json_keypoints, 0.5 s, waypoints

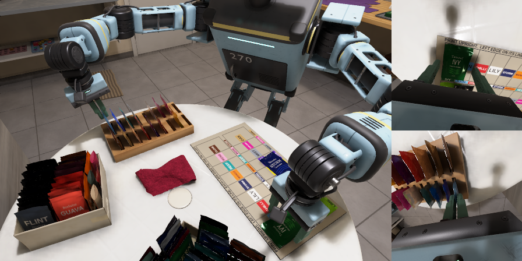R 627 -305 104, -19 9 -98, 86 -47 -21, 5. L 641 303 32, -1 -1 -100, -51 -86 1, 76. Base. Camera 991 267 570, -64 -39 -66, -52 85 0
{"right": {"points": [649.6, -315.2, 221.2, 616.2, -298.7, 106.5, 637.8, -310.5, 101.2]}, "left": {"points": [641.3, 304.1, 152.2, 616.0, 261.2, 32.9, 665.2, 344.1, 31.5]}, "base": [0.0, 0.0, 0.000]}

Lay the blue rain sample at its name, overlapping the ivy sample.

{"right": {"points": [616.5, -271.7, 318.3, 614.4, -261.9, 198.0, 635.9, -276.8, 199.3]}, "left": {"points": [635.3, 297.7, 217.1, 580.6, 239.3, 115.5, 665.8, 278.3, 92.9]}, "base": [0.1, 0.1, 0.000]}
